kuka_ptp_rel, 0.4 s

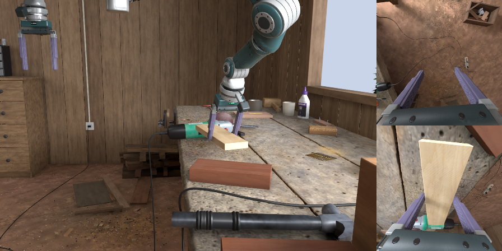R joints -3 38 -27 82 32 -40 9, 314 -278 78, 41 8 -91, -19 98 0, 70. L joints 61 47 -60 75 69 -92 22, 397 295 287, 0 0 -100, 0 100 0, 80. Torso joints 755. Camera -669 -117 294, 98 -5 -19, -5 -100 0

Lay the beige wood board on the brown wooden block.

R: PTP_REL {A1 -7.68, A2 14.67, A3 -5.76, A4 7.67, A5 14.84, A6 10.29, A7 -15.51}
R: GRIP(59.9)
L: PTP_REL {A1 -0.04, A2 0.02, A3 0.00, A4 0.07, A5 0.01, A6 0.00, A7 0.04}
